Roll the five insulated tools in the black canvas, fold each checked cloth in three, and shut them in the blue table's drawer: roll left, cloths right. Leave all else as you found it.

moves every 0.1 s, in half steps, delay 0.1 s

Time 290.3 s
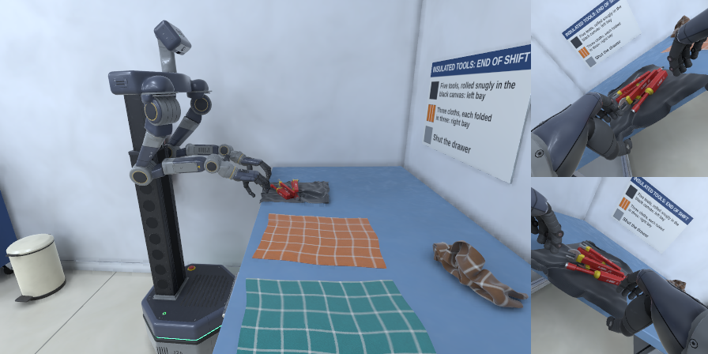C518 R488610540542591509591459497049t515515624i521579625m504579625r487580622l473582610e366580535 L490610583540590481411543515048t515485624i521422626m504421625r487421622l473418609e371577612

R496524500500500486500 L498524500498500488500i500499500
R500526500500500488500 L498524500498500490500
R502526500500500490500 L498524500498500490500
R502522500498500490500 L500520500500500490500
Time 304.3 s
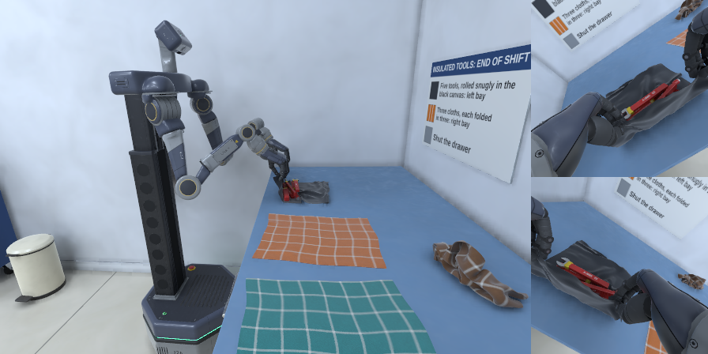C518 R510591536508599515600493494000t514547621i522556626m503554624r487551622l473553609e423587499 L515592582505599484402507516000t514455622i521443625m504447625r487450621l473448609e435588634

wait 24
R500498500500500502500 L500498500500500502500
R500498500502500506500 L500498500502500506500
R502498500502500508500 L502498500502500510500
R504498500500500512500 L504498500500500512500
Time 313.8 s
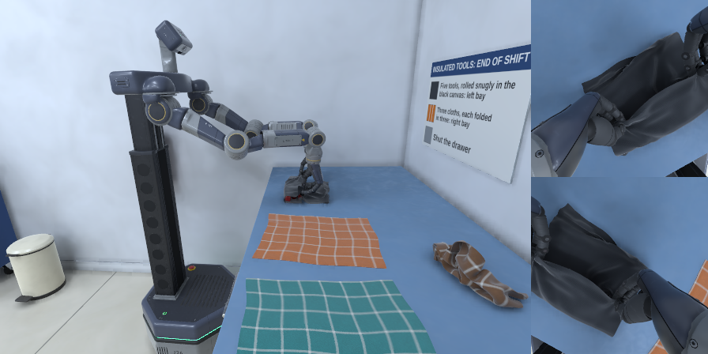C518 R535604533438575522577564497000t514547621i522556626m504554624r487551622l473553609e470550506 L538604579435575491425436514000t514455622i521443625m504447625r487450621l473448609e481553620

R500502500500500502500
R502502500500500504500
R502504500500500504500i498489496
R502504500t502505498i498491497m500498499r500501500l499501500
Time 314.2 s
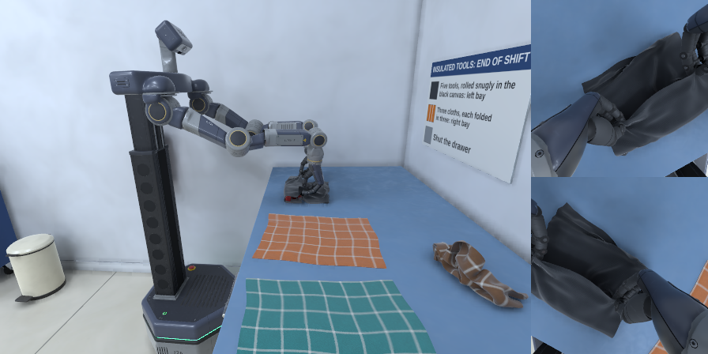C518 R536605533436574523575566497000t514547621i522556626m504554624r487551622l473553609e471548508 L538604579435575491425436514000t514455622i521443625m504447625r487450621l473448609e481553620

R502500500500500502500t501495502i499498499m500502501r500506500l499505500
R500498498t501488503i499502499m500505501r500507500l500505500
R500496500t501486503i499503499m500506501r500508500l499507500
R500498500t500487502i500506500m500506500r500507500l500506500
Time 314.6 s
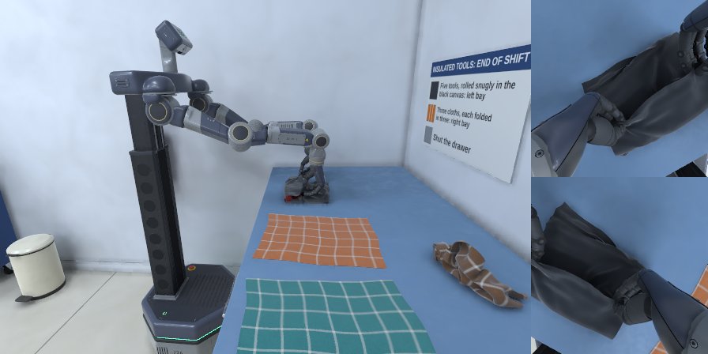C518 R537605532435573523574567497003t515539623i521557625m504558625r487557622l472558609e473544511 L538604579435575491425436514000t514455622i521443625m504447625r487450621l473448609e481553620

R502498500t500494500l500506500
R502498498500500498500t500496500i500505501m500504500r500505500l501506500
R504496498500500496500t500497500i500504500m500503500r500504500l500505500
R508494498498500492500t500496500i500504500m500504500r500504500l500504500
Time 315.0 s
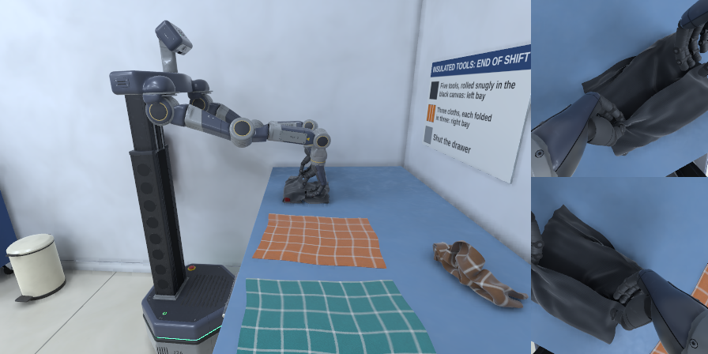C518 R539605532436573523575567497019t515530624i521564625m504564625r487564622l473566609e475540513 L538604580435575491425436514000t514455622i521443625m504447625r487450621l473448609e481553620

R512492498498500490500i500503500m500504500r500503500l500503500
R512492496500500488500t500496500i500504500m500504500r500504500l500504500
R512490496500500486500t500496500i500504500m500504500r500504500l500504500
R504488492496500486500
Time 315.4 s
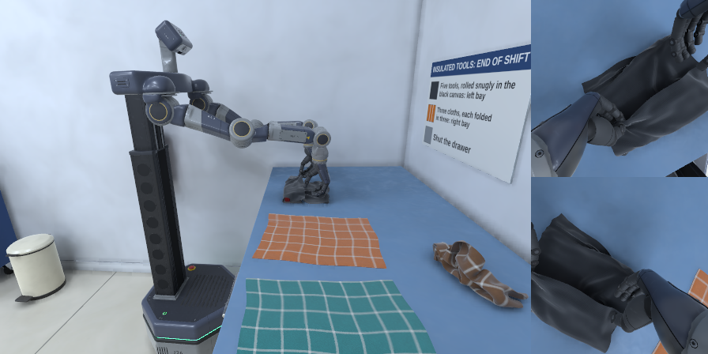C518 R543604532441578522580560497028t515525624i521568625m504569625r487569622l473571609e474540512 L538604580435575491425436514000t514455622i521443625m504447625r487450621l473448609e481553620

R498486492496500484500t500497500i500503500m500503500r500503500l500503500
R492486492496500482500
R492484492496498482500t500497500i500502500m500502500r500502500l500502500e478534464
R494482490496498482500t500498500
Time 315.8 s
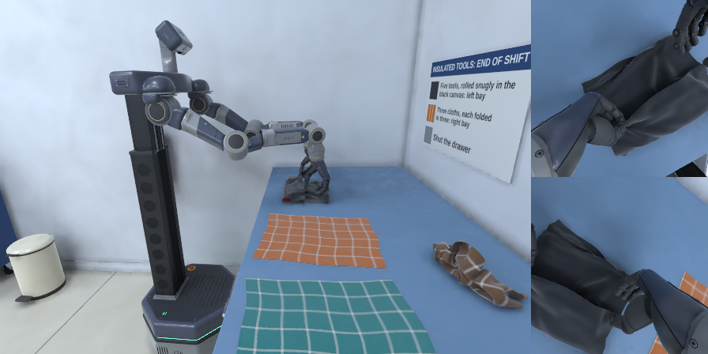C518 R543602530452586519587550495035t515522624i521572625m504572625r487572622l473574609e469550505 L538604579435575491425436514000t514455622i521443625m504447625r487450621l473448609e481553620

R496480490496498482500t500498500i500502500m500502500r500502500l500502500
R496482490496498484500
R496484490496498488500
R496488492498500490500
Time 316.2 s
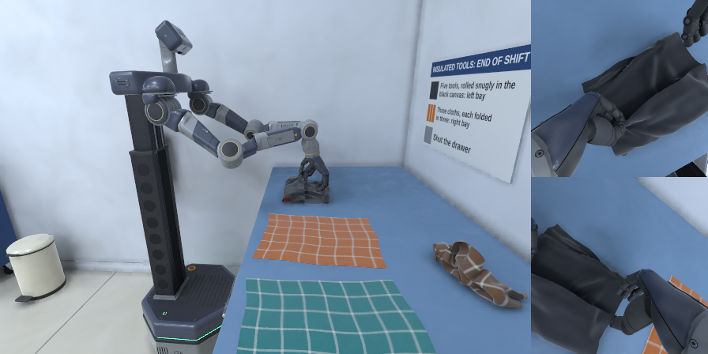C518 R543598527463592515592538495039t515520624i521574625m504574625r487574622l473576609e465556498 L538604579435575491425436514000t514455622i521443625m504447625r487450621l473448609e481553620

R496492494498500494500
hold
hold
hold
hold
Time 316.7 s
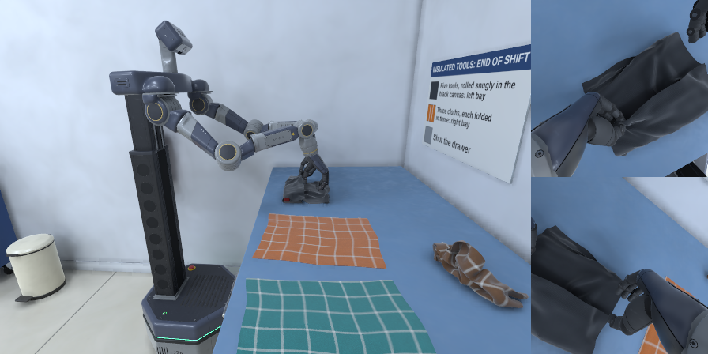C518 R543597526466593514594535495039t515520624i521574625m504574625r487575622l473576609e463558497 L538604579435575491425436514000t514455622i521443625m504447625r487450621l473448609e481553620

hold
L498500500
L500502500500500502500
L502504500500500504500
L504506500500500504500
L504502500t502491497i500509497m501502499r500498500l500499500
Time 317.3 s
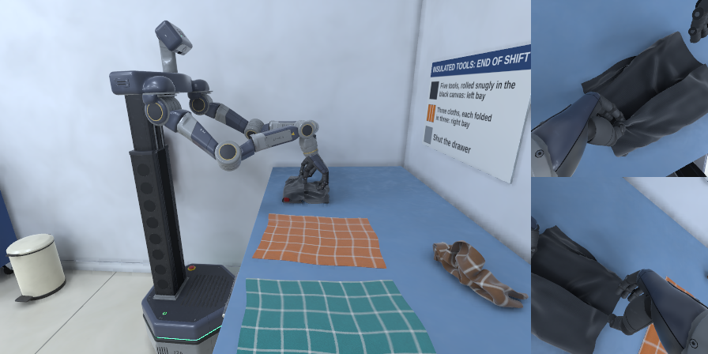C518 R543597526466593514594535495039t515520624i521574625m504574625r487575622l473576609e463558497 L539604579433574491426434514000t514455622i521443625m504447625r487450621l473448609e482552619

L504500500t501503500i500502499m500497500r500494500l499494500
L502498500502500500500t501510502i500498500m500494501r500492500l499492500
L502498500t500511502r500493500l500493500
L502498500500500500500t500512501i500493500m500494500r500493500l500493500
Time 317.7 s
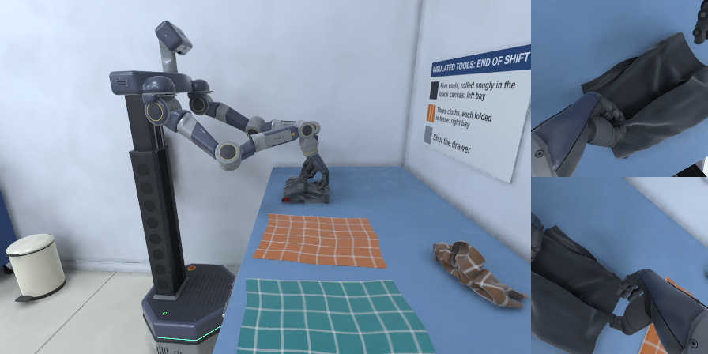C518 R543597526466593514594535495039t515520624i521574625m504574625r487575622l473576609e463558497 L540605579432573492427433513000t515458623i521444625m504443625r487444621l472442609e483549617

L502498500t500506501i500496500m500497500r500496500
L504498500t500506500i500494500m500495500r500494500l500494500
L504498500m500496500
L506496500500500494500t500505500i500495500m500495500r500495500l500495500
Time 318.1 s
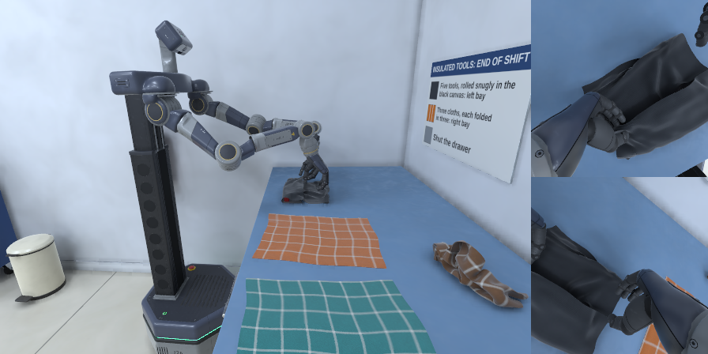C518 R543597526466593514594535495039t515520624i521574625m504574625r487575622l473576609e463558497 L542605579432573492427433513017t515469624i521437625m504438625r487437621l472435609e484546615

L510494500500500490500
L516494502498500490500t500504500i500496500m500495500r500496500l500496500
R496498500500500498500 L518490500498500488500t500503500i500497500r500497500l500497500
R498498500 L518490498500500486500t500504500i500496500m500496500r500496500l500496500
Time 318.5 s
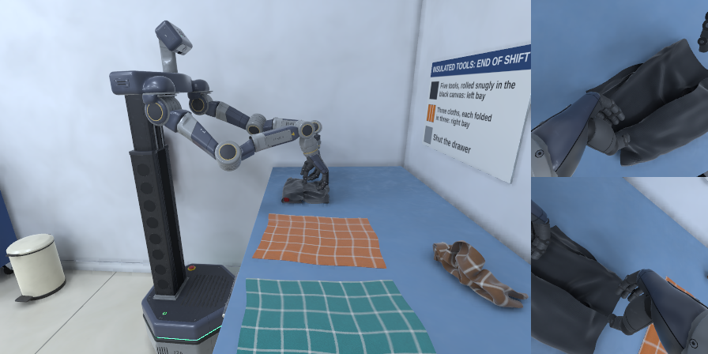C518 R543597526466593514594535495039t515520624i521574625m504574625r487575622l473576609e463558497 L545604579436576491423437514027t515474624i521432625m504432625r487432621l472429609e484545615

R500498500500500498500 L516490500500500484500t500504500i500497500m500497500r500497500l500497500
R504498502500500496500 L514484500500502480500
R510498502500500494500 L512480502502502478500t500502500i500498500m500498500r500498500l500498500
R514498504500500494500 L512478500502502478500e492514524
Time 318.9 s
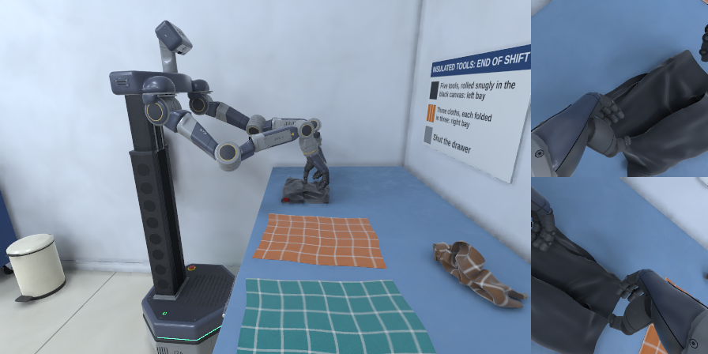C518 R544597526468594514594533495039t515520624i521574625m504574625r487575622l473576609e463558496 L550602578446584492416447514036t515479624i521428625m504428625r487427621l472426609e483548617

R518498502500500494500 L512480500502502478500t500502500i500498500r500498500l500498500
R520498502498500494500 L514484498500502478500m500499500
R520498504498500492500 L516490498500502478500
R520500504498500490500 L520494500502500476500
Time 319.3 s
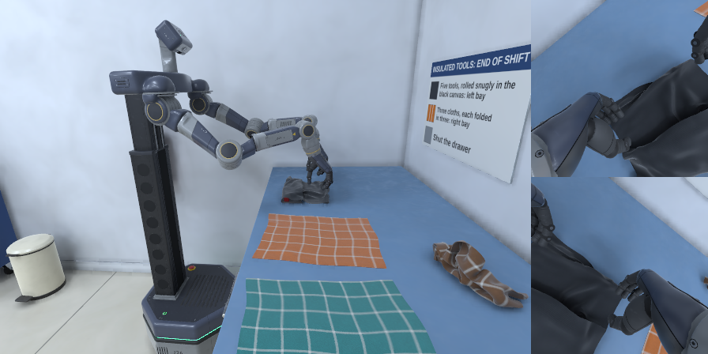C518 R549597527472595513596529495039t515520624i521574625m504574625r487575622l473576609e464557498 L554599578461592493409462515040t514480624i521426625m504426625r487425621l472423609e481552623

R520500504498500488500 L520500500502500476500
R522500504498500488500 L522502498500500478500
R522502504498500490500 L522504498500500478500
R522502504498500490500 L522506498500502480500
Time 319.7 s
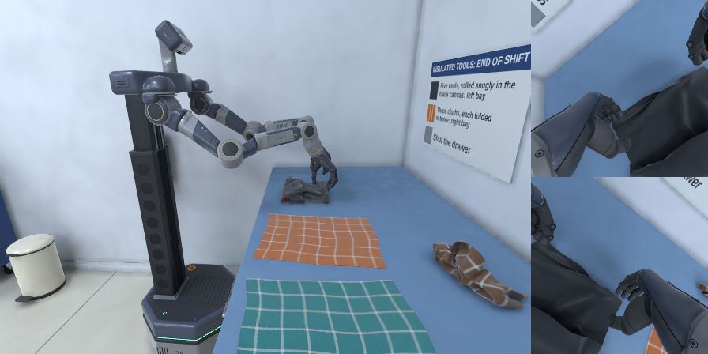C518 R554597527480597512598521495039t515520624i521574625m504574625r487575622l473576609e465556499 L560599578478597494404479515040t514481624i521426625m504426625r487425621l472423609e479556625

R518502504498500490500 L518508498500502484500
R514500504 L514504498500500486500
R508500502498500496500 L508502498500500490500
R502498502
